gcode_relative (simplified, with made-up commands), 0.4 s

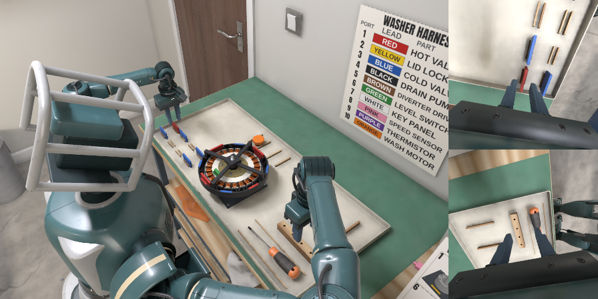R 407 -233 156, 0 1 -100, -100 -1 0, 46. L 401 498 63, -1 0 -100, -100 0 1, 26. Base. Camera 19 -561 878, 36 65 -67, 83 -55 -7

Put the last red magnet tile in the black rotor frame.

T2 G91 G1 X-0.4 Y0.0 Z-7.3
